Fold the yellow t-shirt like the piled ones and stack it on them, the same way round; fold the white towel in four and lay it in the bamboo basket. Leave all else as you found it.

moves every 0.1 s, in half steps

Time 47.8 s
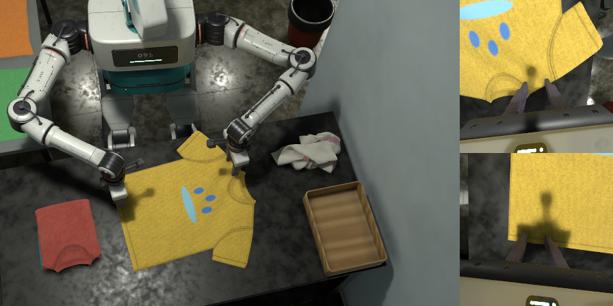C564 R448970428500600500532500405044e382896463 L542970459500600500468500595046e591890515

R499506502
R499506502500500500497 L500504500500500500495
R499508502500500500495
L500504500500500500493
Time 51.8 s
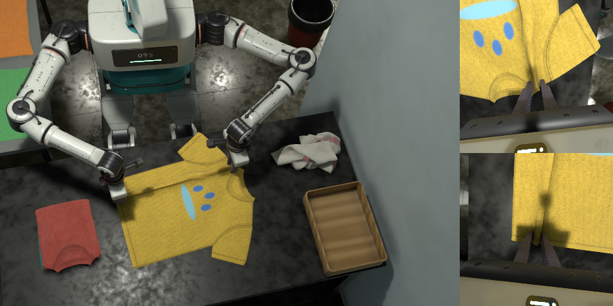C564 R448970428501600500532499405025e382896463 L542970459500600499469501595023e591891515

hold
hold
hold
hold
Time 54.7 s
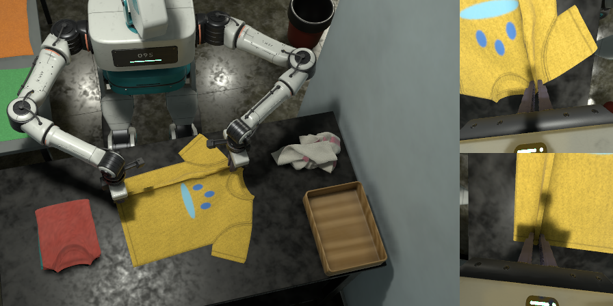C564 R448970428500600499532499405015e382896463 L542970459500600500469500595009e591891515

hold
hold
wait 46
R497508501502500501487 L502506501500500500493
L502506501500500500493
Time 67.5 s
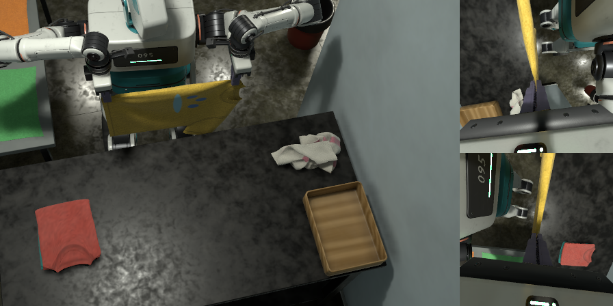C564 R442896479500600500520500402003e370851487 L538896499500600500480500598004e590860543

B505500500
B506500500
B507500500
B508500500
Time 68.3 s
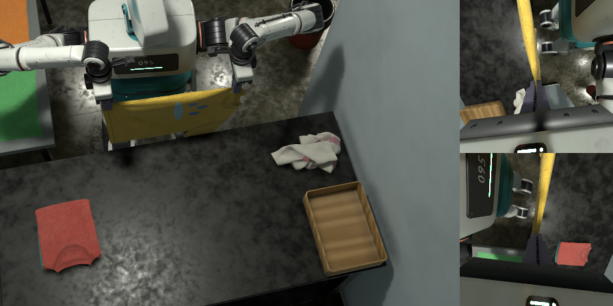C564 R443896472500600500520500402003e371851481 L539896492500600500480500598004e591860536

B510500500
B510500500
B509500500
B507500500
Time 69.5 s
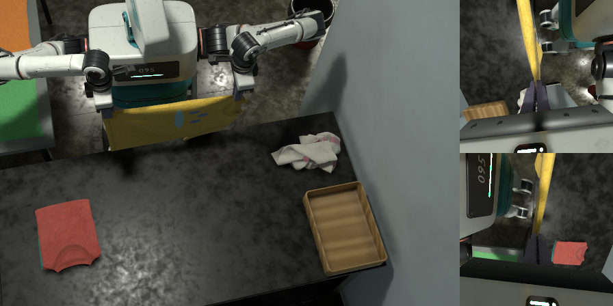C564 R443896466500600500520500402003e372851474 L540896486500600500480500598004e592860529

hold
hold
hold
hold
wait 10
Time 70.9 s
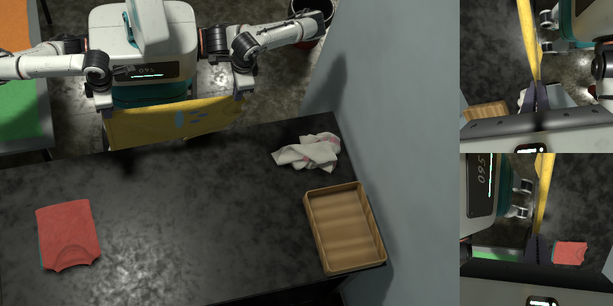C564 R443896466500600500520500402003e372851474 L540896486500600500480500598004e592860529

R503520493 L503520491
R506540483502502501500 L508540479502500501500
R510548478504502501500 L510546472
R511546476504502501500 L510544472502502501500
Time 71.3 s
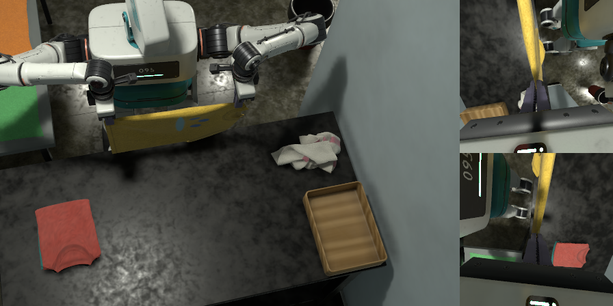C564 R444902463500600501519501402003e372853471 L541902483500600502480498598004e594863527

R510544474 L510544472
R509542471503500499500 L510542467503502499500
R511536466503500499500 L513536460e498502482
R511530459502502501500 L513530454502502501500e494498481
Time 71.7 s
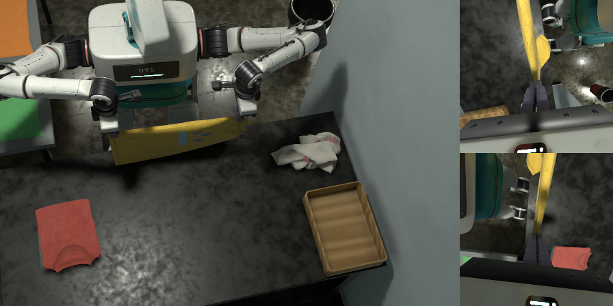C564 R446912457500600503519503402003e374858466 L543912476500600504482496598004e594866524

R512526455 L514528452
R513526454502502501500e516510485 L512528451502500501500
R513528454e518510485 L513528449
R513530454502502501500e519514484 L513528449500502500500
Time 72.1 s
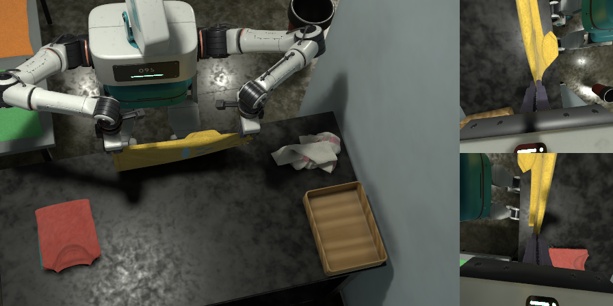C564 R450919446499600506518506402003e378861462 L546919463499600506482494598004e592866518

R511532453 L514532450500502500500
R511536453 L513536449502502501500
R511538453501502498500 L511538448
R509540452503502499500 L509538448500502500500
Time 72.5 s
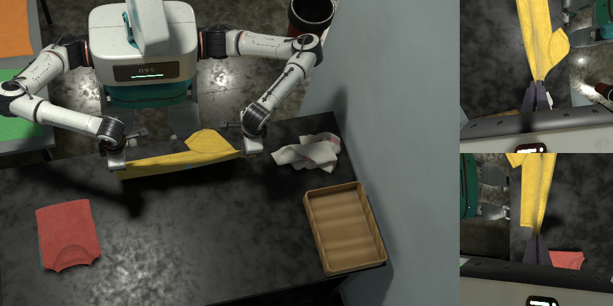C564 R452926436499600507517507402003e383865458 L549927452499600507483492598004e590867510

R507540453502502501500 L509540448502502501500e484502462
R507540453502502501500 L509542448e480502461
R507544452 L506542449500500500500
R505546451502500501500 L507544452501500498500
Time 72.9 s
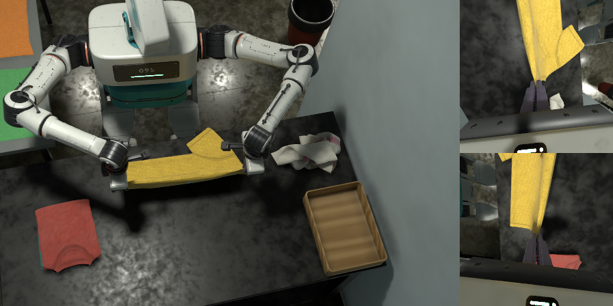C564 R454936425499600509516509402003e388871453 L551936441499600509484491598004e586869501

R507546453 L507546453503500499500
R507546453500500500500 L507548453502500501500
R507548453502500501500 L507546453
R506548455 L506546455500500500500
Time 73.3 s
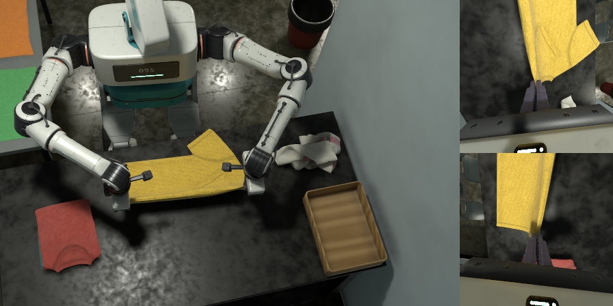C564 R455946415498599512516512402003e394878450 L552946430498599511484489598004e582873492

R505546457500500500500 L505546457502500501500e475518463
R505544459500500500500 L505544459e473518462
R506542462502500501500 L504542461502500501500e474522467
R505540463 L506542466
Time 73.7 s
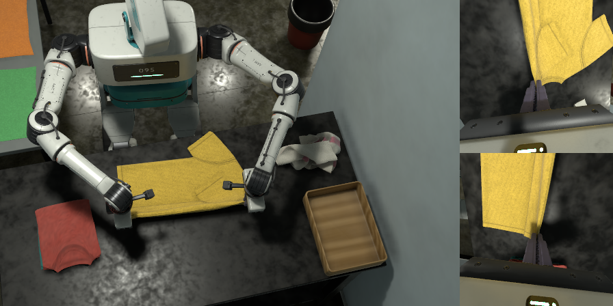C564 R456956406498599513516513402003e402885447 L553956421498599513484487598004e576878483

R504536465502502501500 L506538468
R505534470 L503532469501502498500
R503528474500500500500 L504528472503500499500
R502522477502500501500 L502522477502500501500
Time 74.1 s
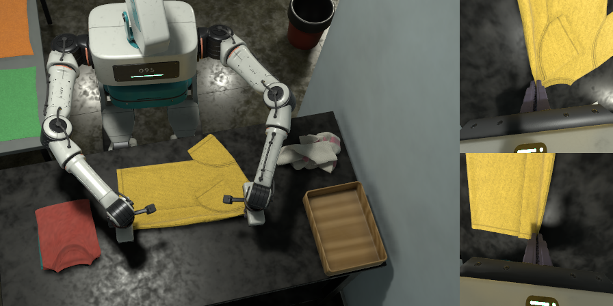C564 R457964399498599515516515402003e410891446 L554964414498599515484485598004e570884477

R503518480 L503518482502500501500
R502516484502500501500 L504516484
R501514485 L501514485503500499500
R502512490502500501500 L502510490
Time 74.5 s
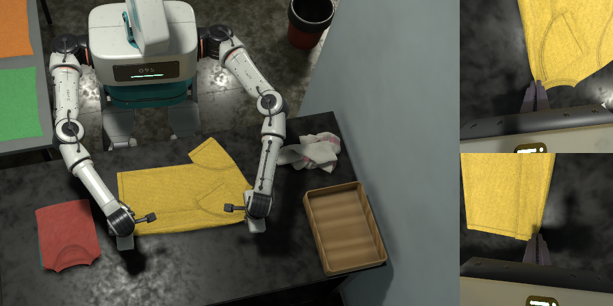C564 R457967395498599517515517403003e417895446 L555967411498599516484484597004e565888473

L500506496
R501502498
hold
hold
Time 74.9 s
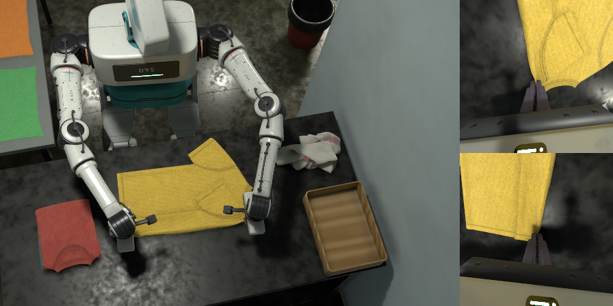C564 R458968394497598517516517403003e420896447 L555968410498599517484483597004e564889472

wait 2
L503500499
hold
L501502498
hold
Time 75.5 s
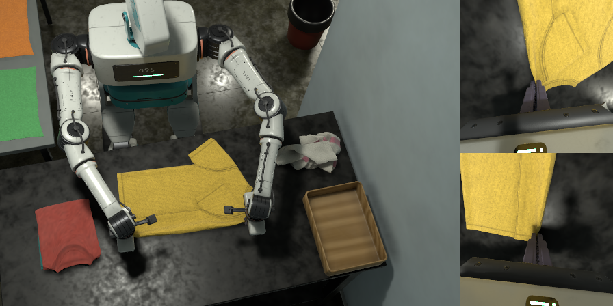C564 R458968394497598517516517403003e420896447 L555968410498599517484483597004e564889472

hold
R501500498500500500516 L501500498502500501515
R501500498500500500535 L501498498502500501535
R501500496 L501498498
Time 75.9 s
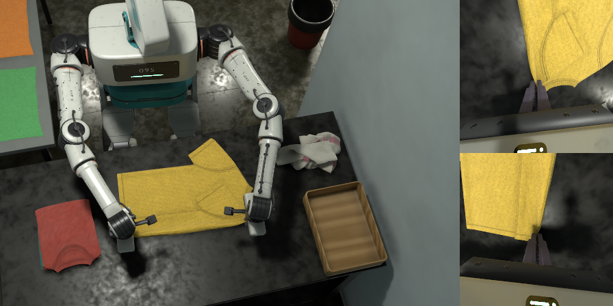C564 R458968394497598517516517403003e421897447 L555968409498598517484483597006e563890472

R500496496 L501496496
R501496496 L500496496
R501494498 L499496497
R500488500 L500490500
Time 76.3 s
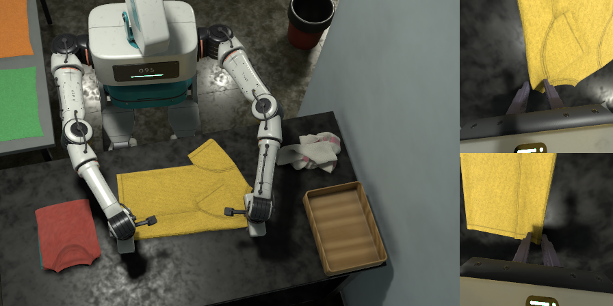C564 R458967394497598517516517403037e422897447 L555967409498598518484482597039e562890471

R498482499 L500482500
R500488500
L500496500
hold
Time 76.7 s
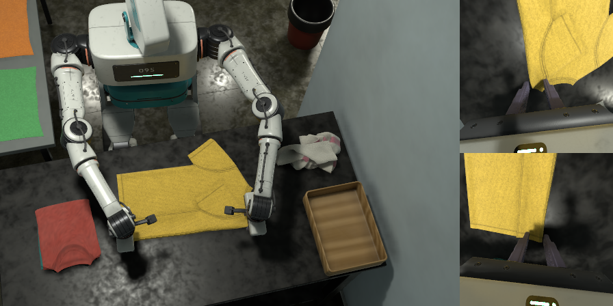C564 R458965393497598517516517403038e422895447 L555965409498598518484482597039e562889471

hold
hold
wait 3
R499486502498500499500 L496482505496500499500
R498474506496500499500 L493466512494500500500
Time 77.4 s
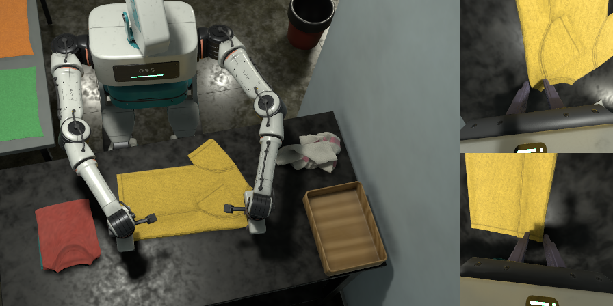C564 R458963394497599516516516403038e421894447 L555962410498599516484484597039e564887472

R498466512496500499500 L490462522494500500500e532460529
R497468518496500499497 L486468531e529462530
R495468526496500499497 L483470541498500499500e534466536
R494470534496500499500 L478472547496500500500e538470540
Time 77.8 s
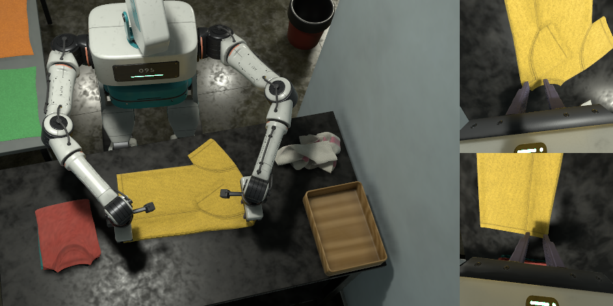C564 R457957397498599513516513402035e410888446 L552956416499599513484487598039e571879479

R494474540 L476476553e538476542
R494478545498500499500 L475482557497500501500e534478540
R493482548496500499500e449470511 L471486560497500501500e531478542
R491486554496500499500 L472488564498500499497
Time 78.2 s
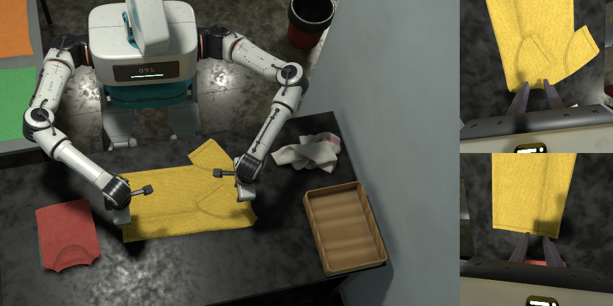C564 R455951409499600509516509402035e398881448 L545951430499600509484491598039e579874489

R490490556498500499500 L471490566498500499497
R490494556498500499497 L469494567497500501500
R492498557498500499497 L468498569497500501500
R492502557498500499500 L468500569498502499500e518490532
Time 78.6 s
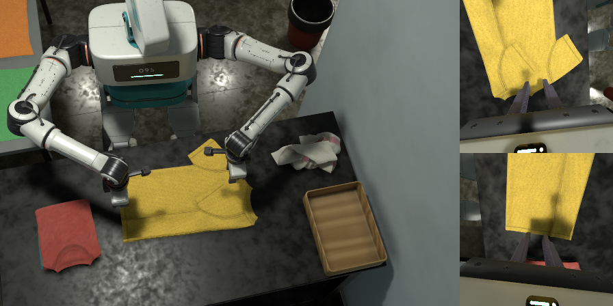C564 R453950421500600507516507401032e388877451 L538950445499600506484494599036e586872498

R490506556496500499500 L469504567498502499500e515490529
R490510556 L469508567497500501500e514496526
R491514552497500501500 L469512565497500501500
R492518550497500501500 L472514564498500499500
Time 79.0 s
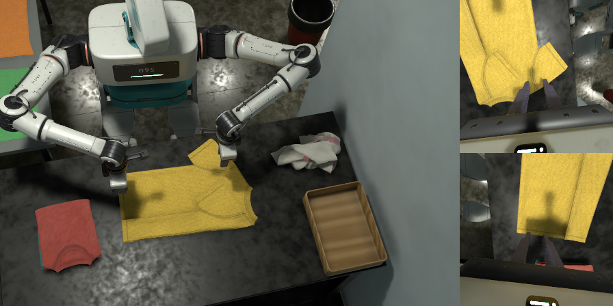C564 R451953433500600503516503401032e381876454 L532952460500600503485497599036e589871504

R493522547496500499500 L473518560498500499500
R493528542 L473522556497500501500
R493532536498500499500e490502505 L475528550497500501500e502500505
R495534530498500499500 L479534545498500499500
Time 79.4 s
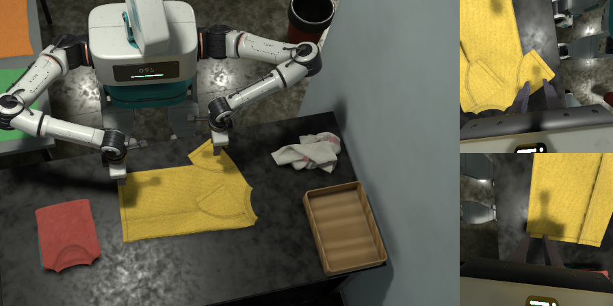C564 R450959442500600501516501401032e377876455 L526958472500600500484500599036e590871506

R497534520498500499500 L483538539498500499500
R496538516 L487540529
R499536508 L491540518
R499530504 L496538511
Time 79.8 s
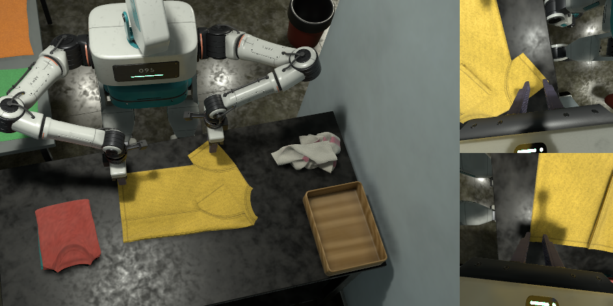C564 R449967445501600500516500401032e377879454 L524966478500600499484501599036e590873503

R499516502 L499522504
hold
R500500500 L500500500
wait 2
R501502496 L501502498
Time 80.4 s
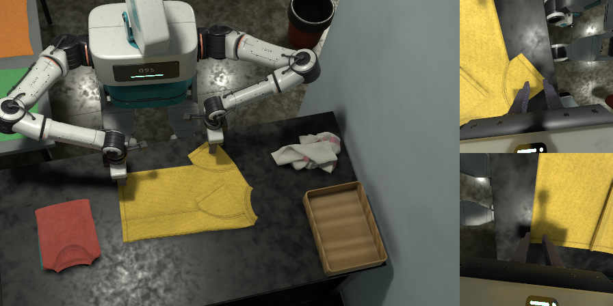C564 R449968445501600500516500401032e377880454 L523968478500600500484501599036e590875502

R501504492 L500502496
L500502496
R501502498 L501502498
hold
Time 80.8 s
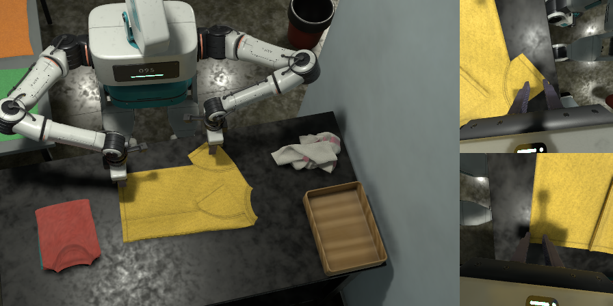C564 R449969444501600500516500401032e377881454 L523969477500600500484500599036e589875502

R500504500 L500502500
L500504500
R500502500
R500502500
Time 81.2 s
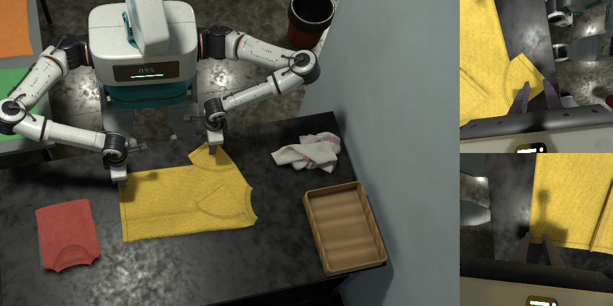C564 R449969444501600500516500401032e377881453 L524969477500600500484500599036e589875502

R500504500
L500502500
R500504500500500500495 L500504500500500500494
hold
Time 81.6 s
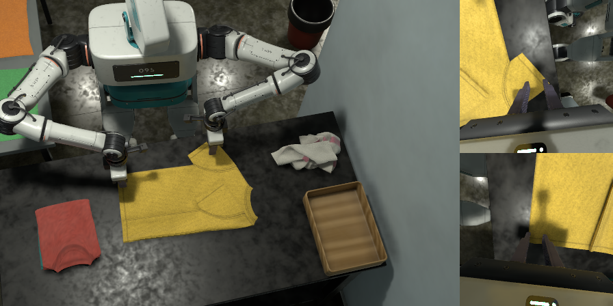C564 R449970444501600500516500401032e377881453 L524970477500600500484501599036e589875502

hold
R500506500 L500504500
hold
hold
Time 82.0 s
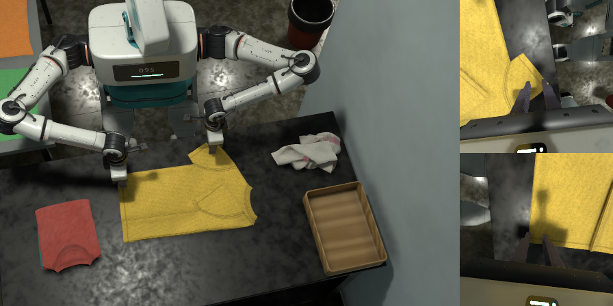C564 R449970444501600500516500401032e377881453 L523970477500600500484500599030e589875501

R500504500
hold
R499506502500500500497 L501504498500500500496
hold
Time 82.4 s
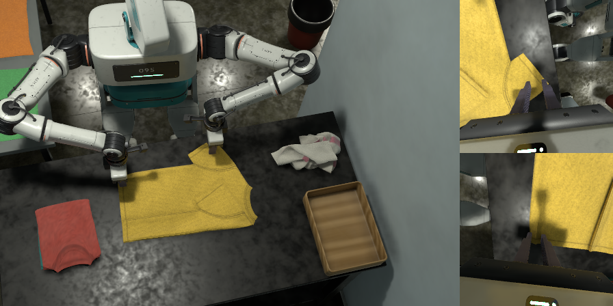C564 R449970444501600499516499401025e377881453 L523970477500600500484500599028e589875501

R499504502502500501500
L500502500
R500506500502500501495 L500504500500500500495
hold
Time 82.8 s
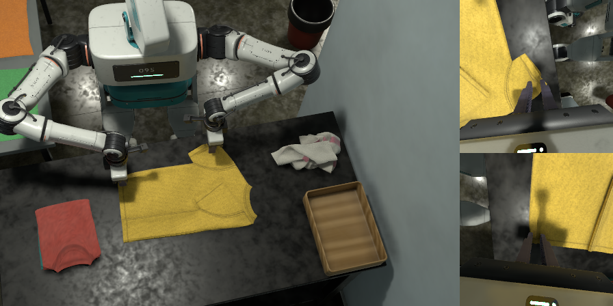C564 R449970444500600500516500401020e378881453 L523970477500600500484500599022e589875501

R499506502502500501497 L500502500500500500496
L500504500
R499506502500500500495 L500504500500500500495
hold
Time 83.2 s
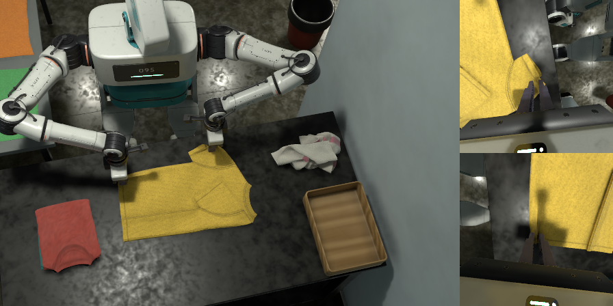C564 R450970444500600499515499401013e378881453 L523970477500600500485500599013e589875501

R499506502502498501493 L500504500500500500493
R499506502502498501493 L500504500500500500493
L500506500500500500495
hold
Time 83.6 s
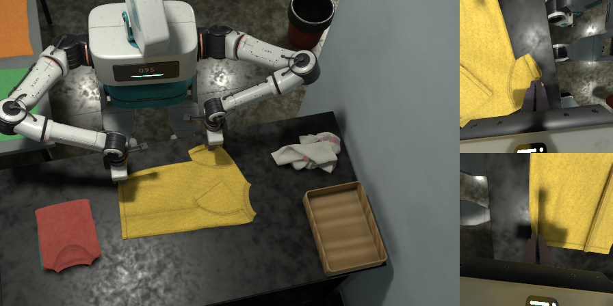C564 R450970444500600500516499401004e378881453 L523970477500600499485501599003e589875501

L502504501
hold
hold
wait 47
R499502502 L501492498
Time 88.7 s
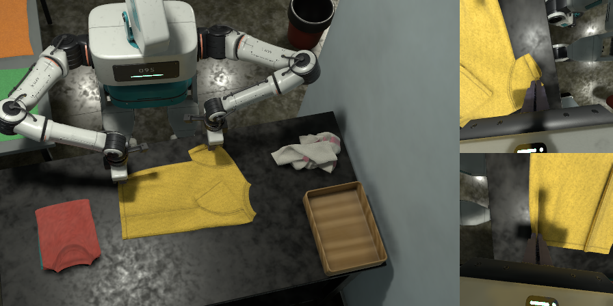C564 R450970444500600500516500401004e378881453 L523970477500600499485501599002e590875502

R500498500502502501500 L501480496503498499500
R498496499 L502470494
R499494497 L501464492
R501492496 L502462488
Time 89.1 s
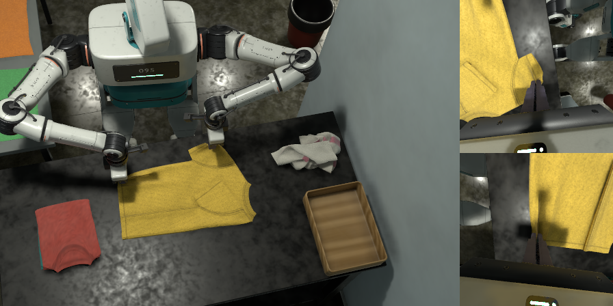C564 R449969444500600500515500401004e378881453 L524964476500600500484500599002e590873504

R501490496503500499500 L503464482502500501500
R500492494508500501500 L505464476506500500500
R499492491512500502500 L505464470508500501500
R501492492514500503500 L504464465508500501500e487484489
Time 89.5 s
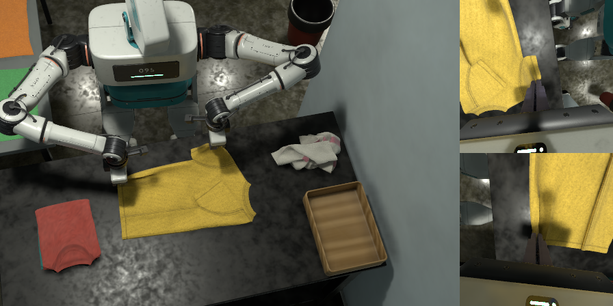C564 R450967443500600504515504401004e378881453 L524956472500600503484497599002e589871504

R501492492515500501500 L506466462508500501500e484484486
R502494490515500501500 L507470453508500501500e481490478
R502494488516500504500 L508476450510500502500e480494473
R502494488516500504500 L509480446510500502500e479496471
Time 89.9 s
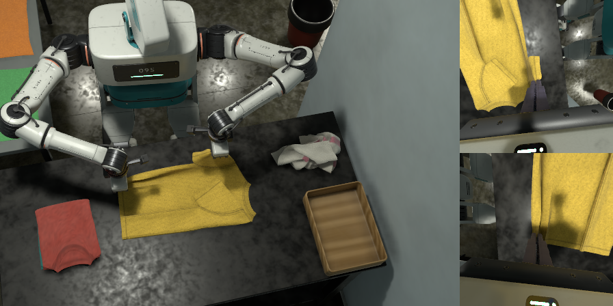C564 R450965441498599516515516402004e382883451 L526949462499599510484490598002e585869499

R500496487515500501500 L508484443508500501500e476498468
R500498487515500501500 L507490441508500501500e470502461
R501498485516500502500 L508496439508500501500e469506458
R503498486516500504500 L510504440508500501500e467510458
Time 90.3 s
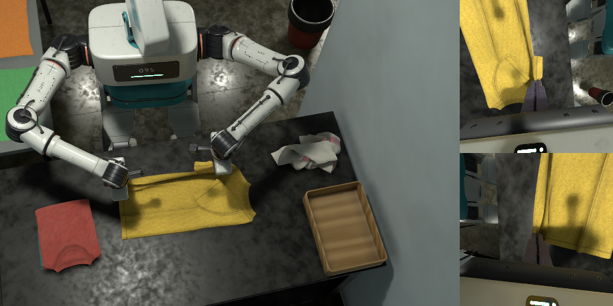C564 R450964437497595530515530406004e386886449 L528946448497598519484481597002e579869491

R502500488514500503500 L509510441508500501500
R500500487515500501500 L509514446508500501500
R500502487516500502500 L508518450508500501500
R502504490514500503500 L507524453509500499500
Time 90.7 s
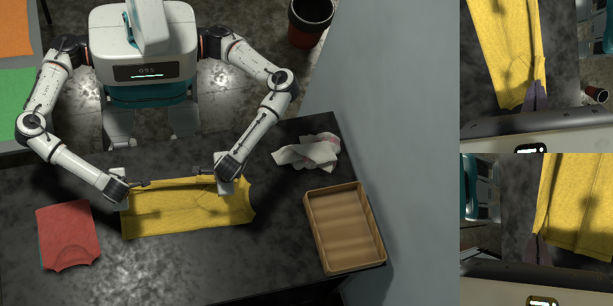C564 R450964435495592539514540409004e392889447 L529948437496597525484474595002e571873482

R502504490514500503500 L505528457509500499500
R501504492514500503500 L505530463508500501500
R502504494515500501500 L506530468508500501500
R500506494513498500500 L505532474506500500500e466524472
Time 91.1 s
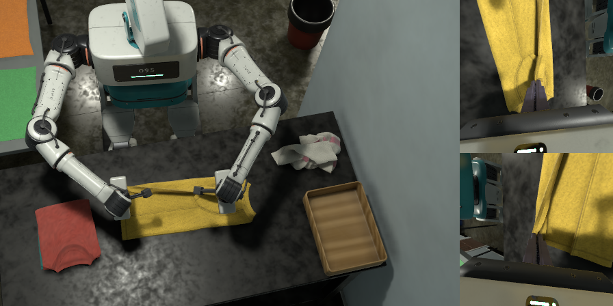C564 R451965433494586551513551415004e399893446 L531955427495594533485466593002e563881473

R500506494512498502500 L503532480506500500500
R501506498510500502500 L503532486506500500500
R501504498510500502500 L502532488506500500500
R500504500510500502500 L500528494506500500500
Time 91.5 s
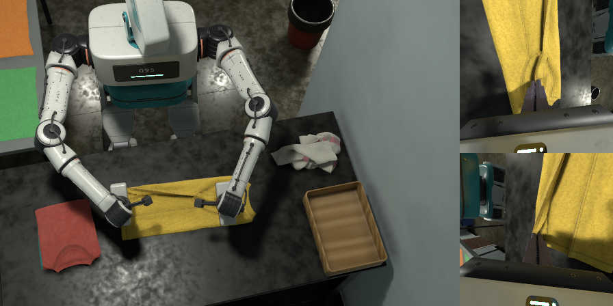C564 R451966432493582557513558419004e404897445 L531961424495592538485462591002e556887469

R500504500508500501500 L501524498
R500502500504500501500 L501514498502500501500
hold
hold
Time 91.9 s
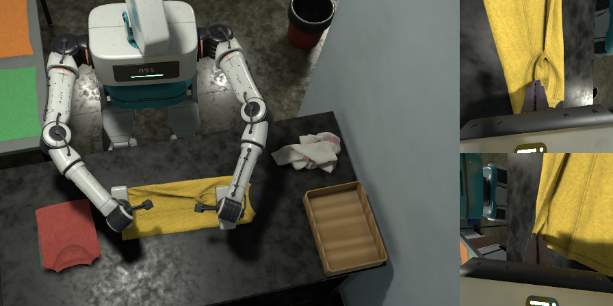C564 R451967432492579561513562422004e407899445 L531965423495591540485459590002e554890467

hold
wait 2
R500500500500500500512 L500500500500500500517
R501500498
R499498497502500501519 L501498498500500500531
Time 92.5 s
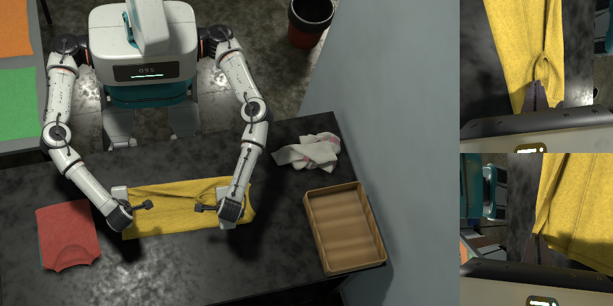C564 R451967432492579561513562422007e407899445 L531965423495591540485459590002e554890467

R500498496 L501498496
R500504494 L500498496
R502502490 L500496494
R501502485 L500496489
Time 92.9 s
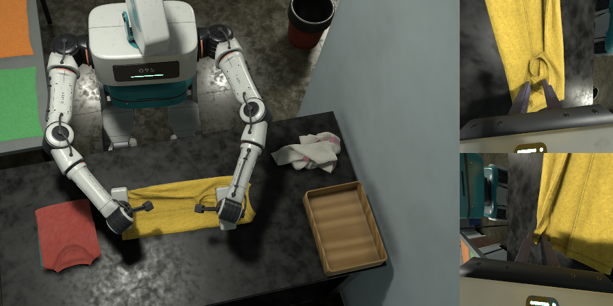C564 R451966431492578562513562423022e409899445 L532964422495591540485459590033e553890467

R501504479 L502498484
R503502474 L503496480
R504498472 L504490478
R503490474496500499508 L505484476498500499503
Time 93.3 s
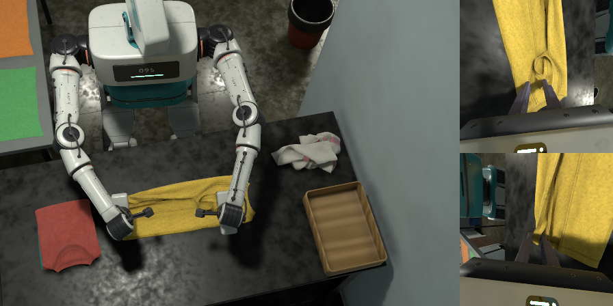C564 R452965425492578562513562423023e417901446 L532963418495591540485459590033e547892465

R502474477485500499500e487464500 L510472480490502498500
R503460482474500497516e442430495 L518462485478502496505
R501448492467500496500e418420502 L525452495470500495500
R499448502470500495500 L523454502471500498500e579432551
